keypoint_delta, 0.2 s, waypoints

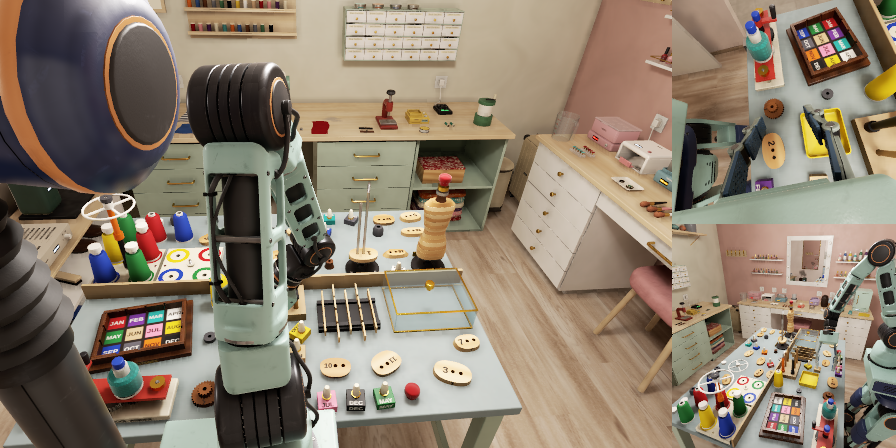R -194 682 571, -58 81 -10, -18 -1 98, 68. Base. Camera 1683, 2 57 82, 100 -3 0

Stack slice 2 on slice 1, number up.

R555570463485488495484489495 B500500500
